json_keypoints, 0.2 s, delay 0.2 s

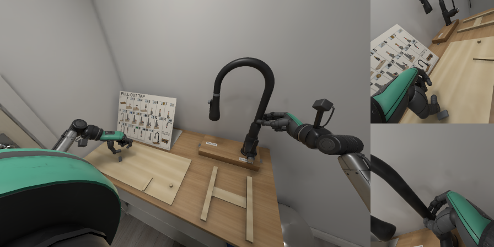R 630 17 1032, 15 90 -40, 99 -16 1, 18, tips 22 29 124, 23 63 125, 6 61 124, -10 41 61, -22 40 55. L 307 570 864, 5 -15 -99, -88 46 -11, 14, tips 17 -26 107, 17 -68 108, 6 -44 74, -10 -40 66, -22 -39 60. Base. Head 32 31. Camera 118 47 1338, 67 46 -59, 53 -84 -5
{"right": {"points": [612.0, -91.0, 1080.5, 611.5, 20.3, 1031.8, 649.2, 14.0, 1032.1], "thumb": [21.6, 29.1, 123.7], "index": [23.0, 63.4, 124.5], "middle": [5.6, 61.1, 123.9], "ring": [-9.6, 41.2, 61.2], "little": [-21.7, 39.7, 55.2]}, "left": {"points": [300.8, 587.5, 982.2, 291.6, 577.9, 861.7, 321.6, 562.1, 865.5], "thumb": [17.3, -26.5, 106.8], "index": [17.4, -67.8, 108.1], "middle": [6.5, -43.6, 73.9], "ring": [-9.8, -40.2, 65.8], "little": [-21.5, -39.3, 59.7]}, "base": [0.0, 0.0, 0.000], "head": [0.566, 0.547]}

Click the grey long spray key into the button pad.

{"right": {"points": [613.3, -86.1, 1080.2, 620.1, 24.1, 1031.7, 643.4, 20.2, 1031.8], "thumb": [25.5, 47.1, 117.9], "index": [22.0, 54.8, 121.9], "middle": [5.4, 55.6, 121.8], "ring": [-9.7, 41.1, 62.0], "little": [-21.3, 39.8, 55.3]}, "left": {"points": [279.5, 604.3, 947.0, 265.1, 610.9, 826.9, 295.4, 594.9, 827.3], "thumb": [17.3, -26.6, 106.8], "index": [18.1, -68.0, 107.9], "middle": [5.8, -43.5, 73.3], "ring": [-9.8, -40.6, 65.4], "little": [-21.4, -39.4, 58.8]}, "base": [-0.1, 0.0, 0.000]}
